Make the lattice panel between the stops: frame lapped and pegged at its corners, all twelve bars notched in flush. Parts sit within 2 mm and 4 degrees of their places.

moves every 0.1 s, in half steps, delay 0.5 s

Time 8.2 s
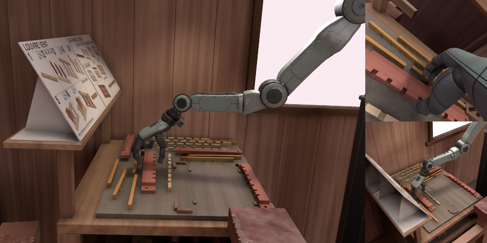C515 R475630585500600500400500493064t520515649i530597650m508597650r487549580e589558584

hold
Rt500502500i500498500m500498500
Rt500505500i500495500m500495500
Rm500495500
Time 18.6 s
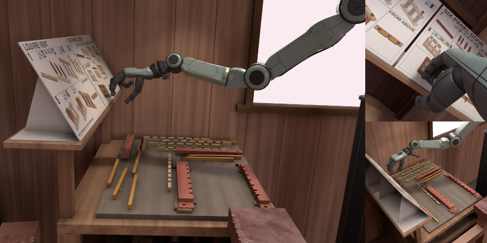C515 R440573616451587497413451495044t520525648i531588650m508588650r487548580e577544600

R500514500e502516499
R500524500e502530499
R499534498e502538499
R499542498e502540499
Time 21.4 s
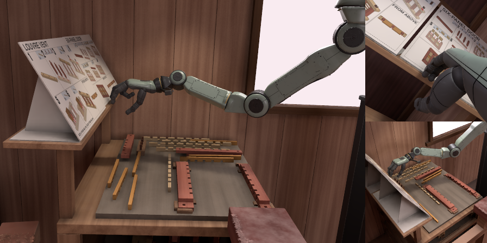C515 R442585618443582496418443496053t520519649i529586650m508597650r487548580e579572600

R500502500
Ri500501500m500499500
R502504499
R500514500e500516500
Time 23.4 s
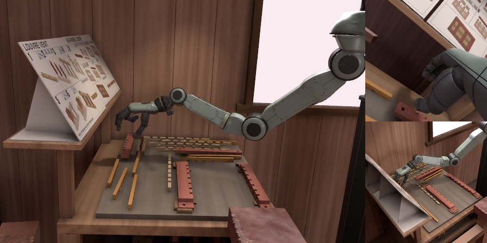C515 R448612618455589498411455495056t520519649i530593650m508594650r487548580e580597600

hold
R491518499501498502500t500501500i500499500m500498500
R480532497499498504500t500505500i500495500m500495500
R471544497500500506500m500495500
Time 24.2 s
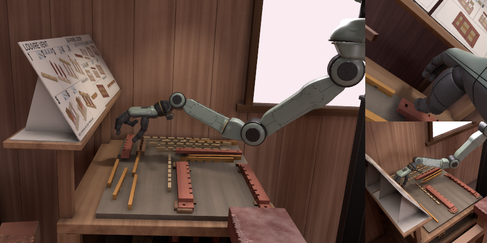C515 R447617617455589498411455494055t520519649i530593650m508593650r487548580e579601600

Rt500498501m500501501r500500501
hold
R500500500
hold
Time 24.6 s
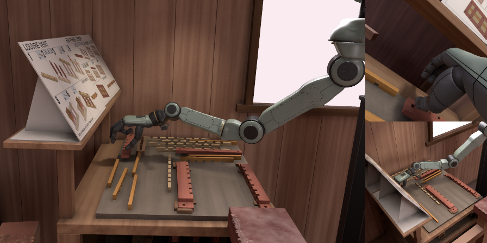C515 R440627617451587498413451494043t520526648i531588649m508588649r487548579e577598600

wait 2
R503510501500502500500
R503518501
R502514493
R501508485
R501508472
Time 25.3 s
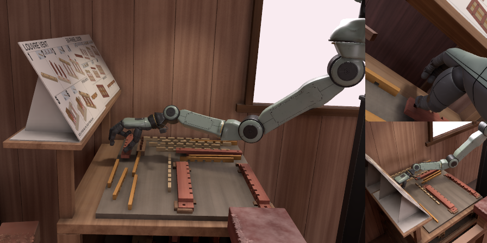C515 R440628617450587497414450494045t519524649i531588650m508588650r487548580e576598600

R502506463t501497500
R503506459
R501504461t501496500
R499502462t501498500
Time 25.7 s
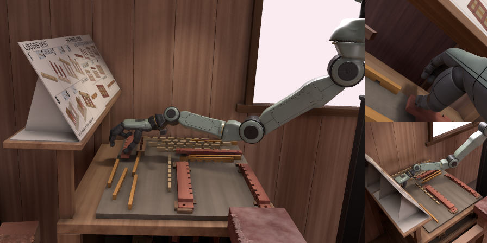C515 R440629616450586498414450495043t518526649i531588650m508588650r487548580e577599599

R501500461t501500500
R503500465t500501500
R502498470
R500492483
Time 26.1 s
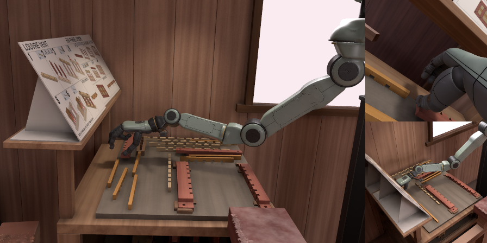C515 R441630610450587498413450495044t519525649i531588650m508588650r487548580e578601596

R500488494
hold
hold
hold
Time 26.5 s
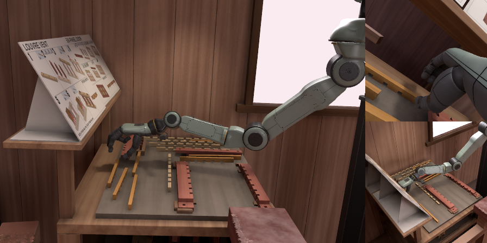C515 R441630601450587498414450495045t520524649i531588650m508588650r487548580e580604591

R501494515501500496500
R503488533500500489500m500499499
R506488553500500481500
R509494567500500475500
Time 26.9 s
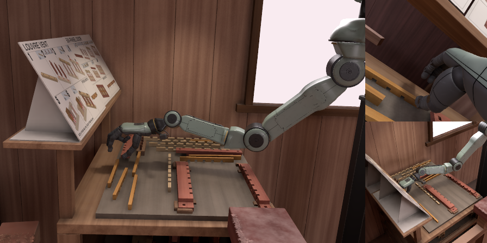C515 R441628599450587498414450495045t520524649i531588650m508588650r487548580e580604591

R507496576501500472500
R509500580502500470500
R509504573503500471500
R507508561502500476500
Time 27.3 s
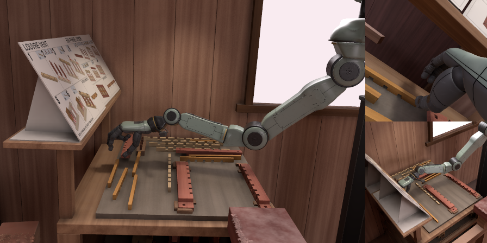C515 R442627604455589498411455495044t520524649i531588650m508587650r487548580e577600594

R504514543501500485500
R502516525501500491500
R501512510
hold
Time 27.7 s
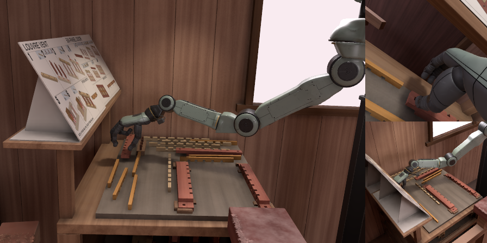C515 R444627621475597499403475495044t520524649i531588650m508587649r487548580e568585604

hold
hold
R499514498
R500528500
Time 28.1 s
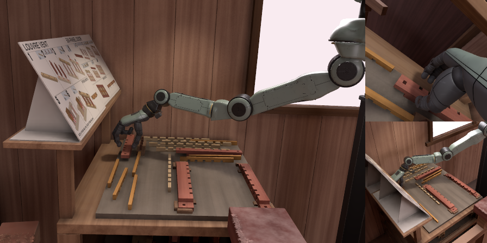C515 R446630629486599499401486494044t520524649i531588650m508587649r487548580e565577608

R500530500
R500522500500502500500
R500512500
R500504500
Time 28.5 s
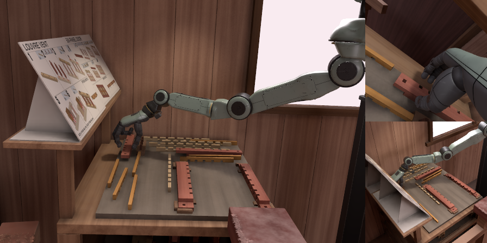C515 R446631629486599500401486494044t520524649i531588650m508587649r487548580e564577608

hold
Rt500502500i500499500m500499500
Rt500505500i500496500m500496500
Ri500496500
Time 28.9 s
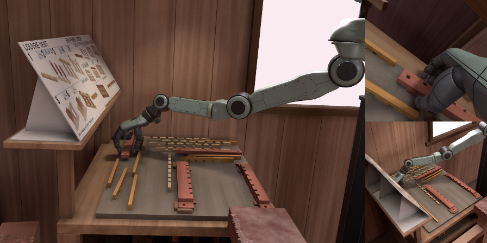C515 R446636629486599500401486495044t520524649i531588650m508587649r487548580e564576608

Rt500504500i500496500m500496500
Rt500504500i500496500m500496500
Rt500504500i500496500m500496500
Rt500499500i500499500m500501500
Rt500505499i500498500m500498500r500500499
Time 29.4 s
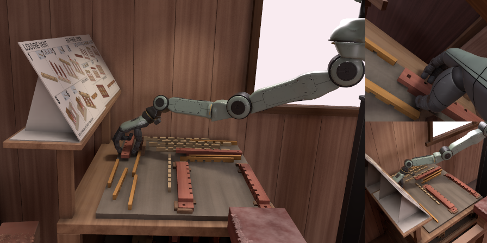C515 R446637629486599500401486495039t520527649i531585650m508585649r487548580e564576608

Rt501511497i499496499m500496498r500500496
Rt501516496i499494498m500493497
R499500496i499494498r500500496
R500498483i499492498m500492498r500500497
R501498466t501514497r500500497
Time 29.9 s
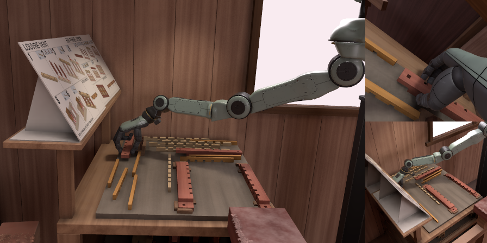C515 R446637629486599500401486495034t520529649i531582650m508582650r487548580e564576608

R502498457i499493499r500500497
R501500455m499493498r500501497
R501500455
R502498457r500501497
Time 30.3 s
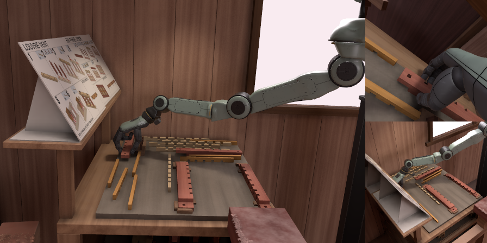C515 R446637628486599500401486495031t520532648i531581649m508581649r487548575e564577607

R501500461
R502500470t501511498i500495499m500495499
R502498482t500504499i500498499m500498499r500500501
Rt500499500i500501500m500501500r500500502
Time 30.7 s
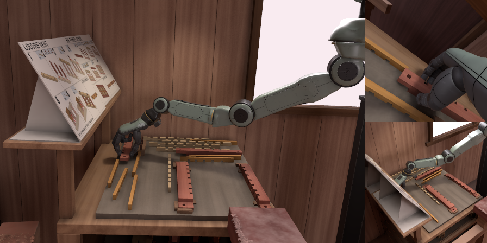C515 R446637620486599500401486495031t519531648i530581650m508581650r487549571e566583603

hold
Ri500501500m500501500
Rt500499500i500501500m500501500
R500500500t500497500i500503500m500503500
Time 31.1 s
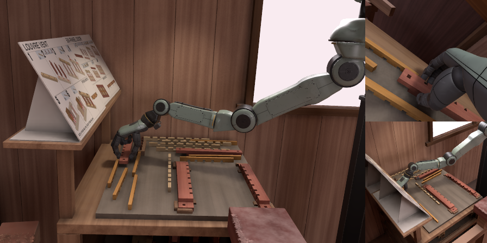C515 R447637612486599500401486495031t519531649i531581650m508582650r487550569e568587598

Rt500496500i500504500m500504500
Ri500503500m500502500r500499502
Rm500501500r500499505
Rr500499506
Rr500500506
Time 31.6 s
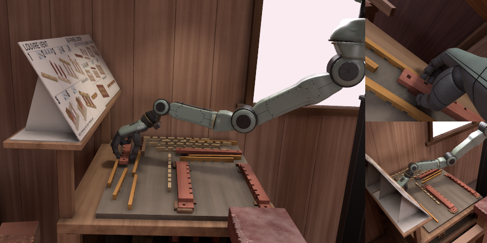C515 R447637612486599500401486495035t519529649i531583650m508584650r487550571e568587598

hold
hold
R499470504r500500501
R499444515t501498500i500502500m500502500
